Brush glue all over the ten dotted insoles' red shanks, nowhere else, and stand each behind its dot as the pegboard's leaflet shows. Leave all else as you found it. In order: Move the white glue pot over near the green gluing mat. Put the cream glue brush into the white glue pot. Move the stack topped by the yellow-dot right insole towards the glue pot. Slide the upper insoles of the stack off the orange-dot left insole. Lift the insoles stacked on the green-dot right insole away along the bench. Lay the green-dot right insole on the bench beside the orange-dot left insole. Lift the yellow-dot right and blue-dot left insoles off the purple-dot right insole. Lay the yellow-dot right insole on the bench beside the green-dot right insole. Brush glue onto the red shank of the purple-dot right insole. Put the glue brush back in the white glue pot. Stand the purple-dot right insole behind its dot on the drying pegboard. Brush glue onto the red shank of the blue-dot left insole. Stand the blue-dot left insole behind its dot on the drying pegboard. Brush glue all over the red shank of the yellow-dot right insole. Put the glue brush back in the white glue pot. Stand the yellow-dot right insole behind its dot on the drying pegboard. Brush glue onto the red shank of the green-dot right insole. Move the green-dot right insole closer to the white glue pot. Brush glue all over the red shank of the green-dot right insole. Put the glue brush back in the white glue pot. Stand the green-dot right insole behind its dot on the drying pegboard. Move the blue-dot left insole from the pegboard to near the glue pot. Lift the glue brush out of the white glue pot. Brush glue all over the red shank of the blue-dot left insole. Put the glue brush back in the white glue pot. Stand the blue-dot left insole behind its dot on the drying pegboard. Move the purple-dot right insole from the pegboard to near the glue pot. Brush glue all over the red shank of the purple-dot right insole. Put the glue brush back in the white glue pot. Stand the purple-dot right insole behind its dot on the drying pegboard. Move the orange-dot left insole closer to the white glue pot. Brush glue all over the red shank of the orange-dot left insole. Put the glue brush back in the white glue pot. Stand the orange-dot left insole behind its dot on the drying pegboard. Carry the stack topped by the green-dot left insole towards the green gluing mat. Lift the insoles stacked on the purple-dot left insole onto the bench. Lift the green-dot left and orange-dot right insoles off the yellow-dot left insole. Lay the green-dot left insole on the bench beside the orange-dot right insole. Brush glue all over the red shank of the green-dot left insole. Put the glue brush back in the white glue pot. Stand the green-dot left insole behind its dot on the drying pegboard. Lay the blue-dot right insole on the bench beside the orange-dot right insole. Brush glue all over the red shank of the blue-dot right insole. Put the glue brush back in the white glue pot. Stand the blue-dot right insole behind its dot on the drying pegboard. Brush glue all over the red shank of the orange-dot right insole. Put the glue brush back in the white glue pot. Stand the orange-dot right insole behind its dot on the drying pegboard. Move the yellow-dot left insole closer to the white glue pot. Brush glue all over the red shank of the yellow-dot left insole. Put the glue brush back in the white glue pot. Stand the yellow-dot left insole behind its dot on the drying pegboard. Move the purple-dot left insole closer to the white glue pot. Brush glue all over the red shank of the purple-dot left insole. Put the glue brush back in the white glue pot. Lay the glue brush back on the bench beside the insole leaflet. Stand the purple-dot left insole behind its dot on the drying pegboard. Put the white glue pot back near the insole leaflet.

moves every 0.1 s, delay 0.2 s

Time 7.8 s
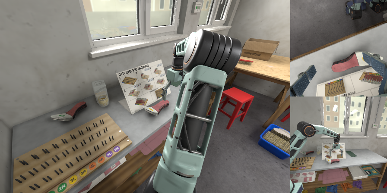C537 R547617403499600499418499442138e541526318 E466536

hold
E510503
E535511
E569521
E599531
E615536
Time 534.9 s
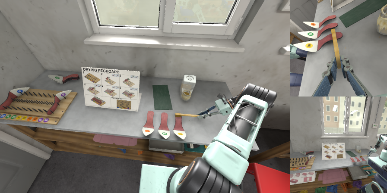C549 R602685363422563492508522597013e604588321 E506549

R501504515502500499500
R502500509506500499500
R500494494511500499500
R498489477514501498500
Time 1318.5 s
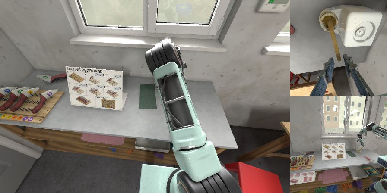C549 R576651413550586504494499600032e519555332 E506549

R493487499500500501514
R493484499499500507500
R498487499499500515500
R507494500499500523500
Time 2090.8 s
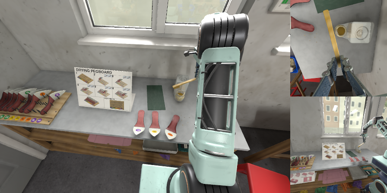C549 R589629402517599500493501600013e549535322 E506549

R495500507501500481500
R495500507501500482500
R495499507501500482500
R495499507501500482500
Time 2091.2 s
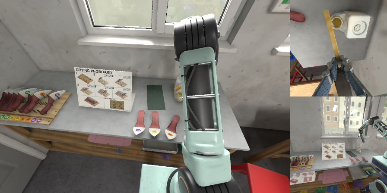C549 R587629405547588502493501600013e535536323 E506549

R495499507501500482500
R495499507501500482500
R495499506501500482500
R494503506501500484500
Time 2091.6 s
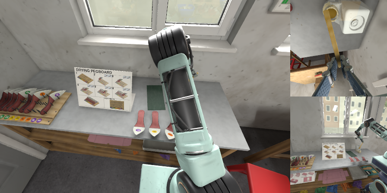C549 R585628408569573504493501600013e521543325 E506549

R494509505501500487500
R496517503
R497523501
R499524500500499502500
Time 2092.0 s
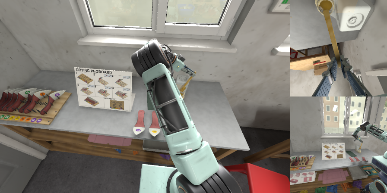C549 R582631410582556505494501600013e510554327 E506549

R500524500500499504500
R502522500500500506500
R504521500499500508500
R505518500499500508500
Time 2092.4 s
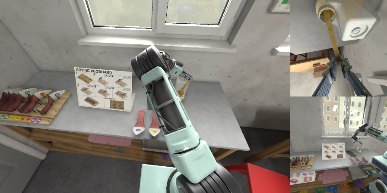C549 R582641410581559505493501600013e509559330 E506549

R506514501500500508500
R507511501500500508500
R509510501500500508500
R510509500499499508500
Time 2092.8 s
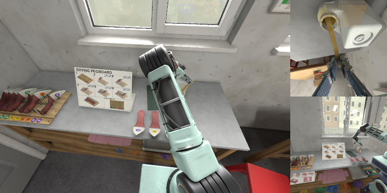C549 R584648410573568504493501600013e514559332 E506549

R509508500499499508500
R508507500500500508500
R506506501500500506500
R504504500500500503500
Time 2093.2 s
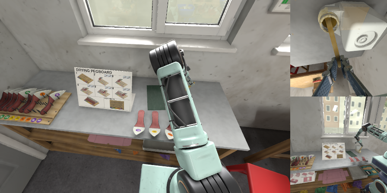C549 R588652411565576504492501600013e522557333 E506549

R501501500500500501515
hold
R500500500
hold
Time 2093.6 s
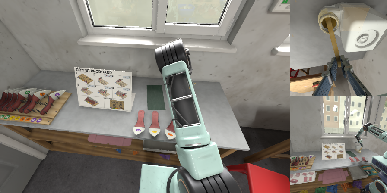C549 R590654411561579504493501600014e526556334 E506549

hold
hold
hold
hold
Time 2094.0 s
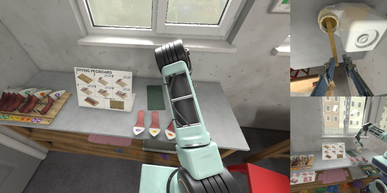C549 R590654411561579504493501600028e526556334 E506549

R499499500
R496494500
R492488500500500501518
R492481499500500506500
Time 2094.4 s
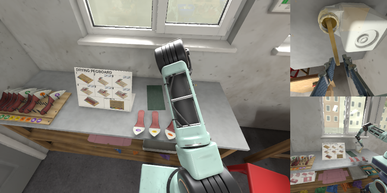C549 R589653411561579504493501600028e526556334 E506549

R495478499499500513500
R505482499499500521500
R513489500499501526500
R517495500499500528500
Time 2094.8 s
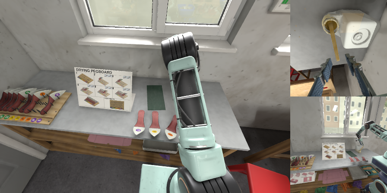C549 R586645411550587503492501600046e530549331 E506549

R517499500498500529500
R516503501499500529500
R515507501500500526500
R512506500500500520500
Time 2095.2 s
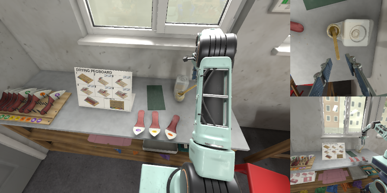C549 R593643411511599500492501600046e555548331 E506549

R507505500500500513500
R502503500500500506500
R500501500500500502500
hold
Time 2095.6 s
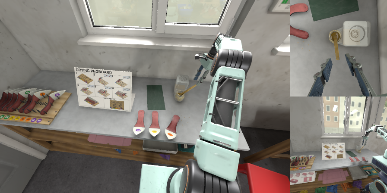C549 R597646411485599499492500600046e572560332 E506549

R501500500
hold
hold
hold
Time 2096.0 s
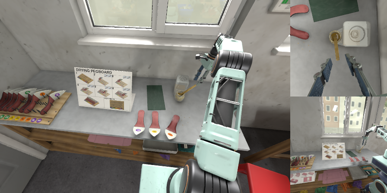C549 R597646411484599499492500600046e574561332 E506549

hold
hold
R499505499500500500490
R497510498
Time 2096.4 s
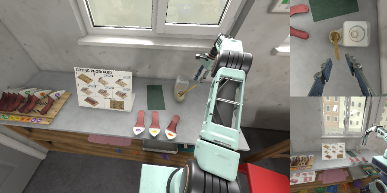C549 R597646411485599499492500600046e574561332 E506549

R496513498
R497515499
R498517500
R498517500
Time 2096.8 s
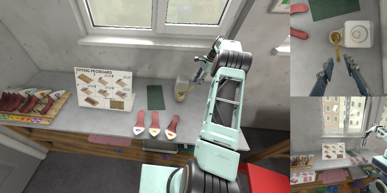C549 R596650411485599499492500600036e573560332 E506549

R498514500
R498511500
R499506500
hold
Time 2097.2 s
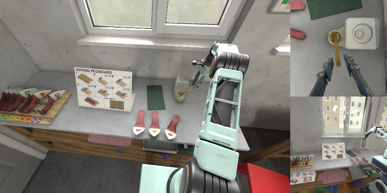C549 R595657410484599499492500600036e573562333 E506549

R500500500
R500500500500500500474
hold
hold
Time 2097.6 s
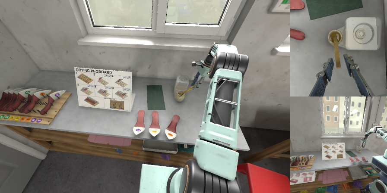C549 R595658410485599499492500600036e573563333 E506549

hold
hold
hold
R500500500500500500496
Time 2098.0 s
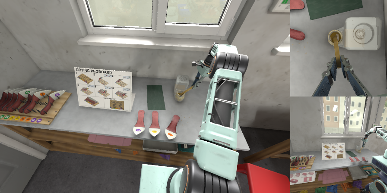C549 R595658410484599499492500600013e573563333 E506549

hold
hold
hold
hold
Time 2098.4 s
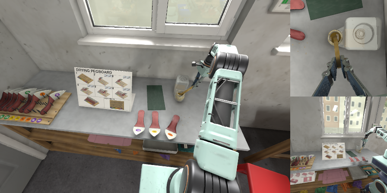C549 R595658410484599499492500600013e573563333 E506549

R497496500501500496500
R493491500501500492500
R489486500500500490500
R488486500500500489500
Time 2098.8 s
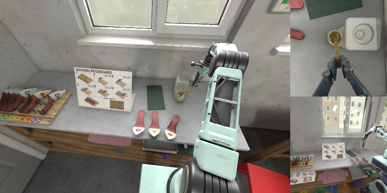C549 R594657410488599500492499600013e571561333 E506549

R490487500500500489500
R490485499500500489500
R490483500501500490500
R491480500501500490500
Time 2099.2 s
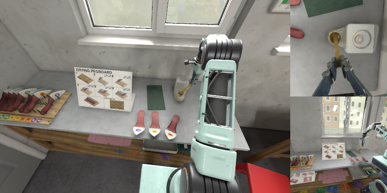C549 R589651410505600501492500600013e561551332 E506549

R494477500500500490500
R495476500500501492500
R497481499500501494500
R498488499500500496500
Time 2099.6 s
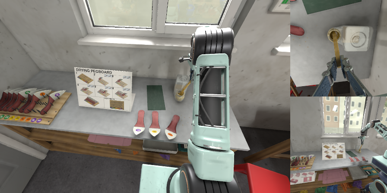C549 R586641410520598502492499600013e550544329 E506549

R498494500
R499497501500500499500
R500498500
R499498500
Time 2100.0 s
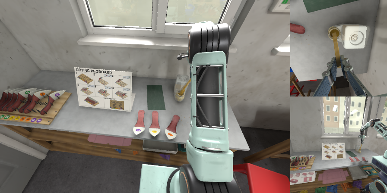C549 R585637410524597502492499600013e546541327 E506549

R499498500500500499500
R499498500
R499498500
R499497500
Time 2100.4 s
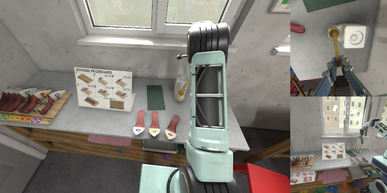C549 R585636410526597503493499600013e545541327 E506549

R499497500500500499500
R498498500
R498498500
R499498500
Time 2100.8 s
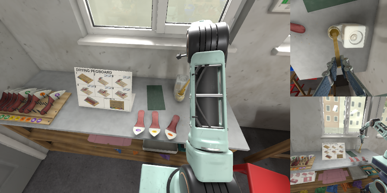C549 R584635410527596503492499600013e545541327 E506549

R500498500500500499500
R499498500
R499498500
R499498499
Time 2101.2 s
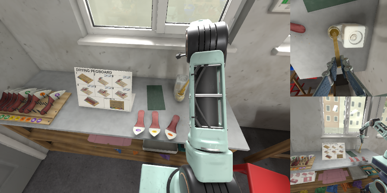C549 R584634410527596503492499600013e544540326 E506549

R499498500500500499500
R499498500
R499498500
R499498500
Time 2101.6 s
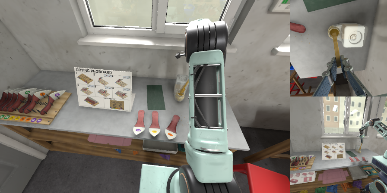C549 R583633410529596503492499600013e543540326 E506549

R498497500500500499500
hold
R499498500
R500498500
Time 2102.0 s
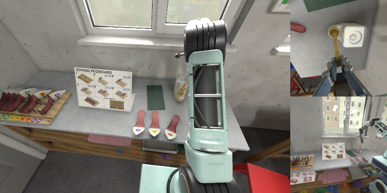C549 R583632410529596503492499600013e542540326 E506549

R500497500500500499500
R499498500
R499498500
R499498500500500499500
